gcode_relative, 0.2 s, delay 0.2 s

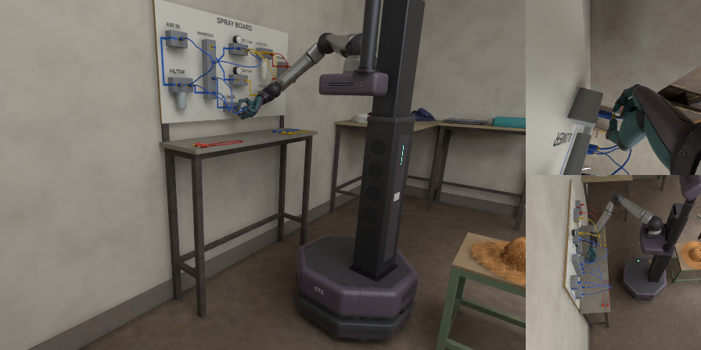R 581 234 921, 22 97 12, -20 17 -97, 5, tips 16 33 105, 18 62 107, 7 44 72, -10 41 64, -21 39 56. Base. Camera -672 1206 996, 71 -66 -25, -67 -74 2

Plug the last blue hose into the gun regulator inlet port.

G91 G1 X-3.0 Y-10.4 Z-0.8 A0.0 B0.0 C0.0 S10.2
M100 (thumb) -0.6 2.6 -0.3
M100 (index) 1.0 -0.7 0.4
M100 (middle) 0.3 -0.1 1.2
M100 (little) -0.2 0.0 1.0
